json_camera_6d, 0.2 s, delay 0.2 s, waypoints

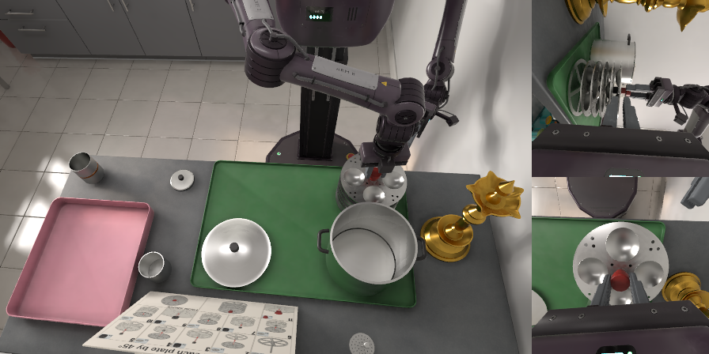R 298 -11 933, 7 48 87, 100 -5 -5, 30. L 418 -102 1009, -53 76 -37, -7 -48 -87, 8. Base. Camera 996, -7 -48 -88
{"right": {"position": [0.298, -0.011, 0.933], "rotation": [-0.016, -0.875, 0.483, 0.998, -0.047, -0.052], "gripper": 0.030}, "left": {"position": [0.418, -0.102, 1.009], "rotation": [0.845, 0.436, -0.310, -0.074, -0.478, -0.875], "gripper": 0.008}, "base": [0.000, 0.000, 0.000]}

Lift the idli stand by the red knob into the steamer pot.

{"right": {"position": [0.298, -0.011, 0.936], "rotation": [-0.017, -0.879, 0.476, 0.997, -0.050, -0.055], "gripper": 0.040}, "left": {"position": [0.418, -0.102, 1.009], "rotation": [0.845, 0.438, -0.307, -0.070, -0.479, -0.875], "gripper": 0.009}, "base": [0.000, -0.001, -0.001]}
